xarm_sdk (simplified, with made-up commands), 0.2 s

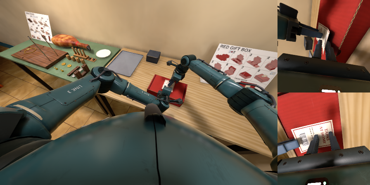R 582 -167 89, 7 20 -98, 95 -31 0, 30. L 506 -137 98, 85 -29 -44, -41 14 -90, 12. Base. Head 7 55. Camera 100 9 606, 58 7 -81, 12 -99 0
right.set_servo_cartesian([581.6, -166.7, 89.2, 179.7, -12.1, 72.1])
right.set_gripper_position(235)
left.set_servo_cartesian([505.5, -137.0, 97.9, -115.9, 0.0, -108.7])
left.set_gripper_position(93)
base.move(0.0, 0.0, 0.0)
head.move(7.0, 54.6)

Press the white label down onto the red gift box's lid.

right.set_servo_cartesian([582.0, -166.8, 84.2, 179.5, -12.1, 72.1])
right.set_gripper_position(236)
left.set_servo_cartesian([502.4, -136.4, 98.9, -115.9, -0.1, -108.7])
base.move(0.2, 0.2, 0.0)
